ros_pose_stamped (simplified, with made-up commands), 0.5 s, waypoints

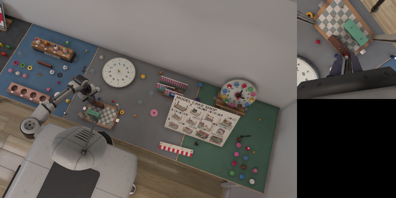R 531 232 92, -9 -14 -99, -87 49 0, 25. Base. Camera 101 -257 1643, 34 9 -94, 34 -94 3
pose: {position: {x: 0.5312, y: 0.2318, z: 0.0921}, orientation: {x: 0.502, y: -0.861, z: 0.041, w: 0.074}}
gripper: {position: 0.0248}
base: {forward: 0.0000, left: 0.0000, turn_left: 0.000}

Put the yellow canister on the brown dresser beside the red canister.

pose: {position: {x: 0.5241, y: 0.2427, z: 0.1403}, orientation: {x: 0.419, y: -0.903, z: 0.039, w: 0.090}}
base: {forward: 0.0000, left: -0.0003, turn_left: 0.000}
